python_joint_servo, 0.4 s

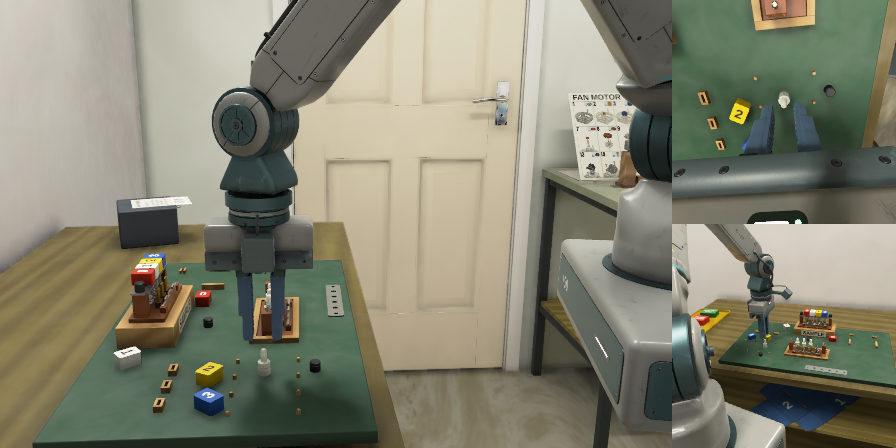R joints -44 42 -36 108 36 42 65, 527 141 70, 0 0 -100, -98 -21 0, 20. Torso joints 522. Base. Camera 347 778 354, 15 -96 -25, -99 -15 0
arm.servo_j([-0.774, 0.731, -0.632, 1.894, 0.637, 0.725, 1.134])
arm.gripper.move(0.020)
torso.move(0.522)
base.move(0.000, 0.000, 0.000)

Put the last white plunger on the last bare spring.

arm.servo_j([-0.744, 0.774, -0.593, 1.895, 0.670, 0.679, 1.106])
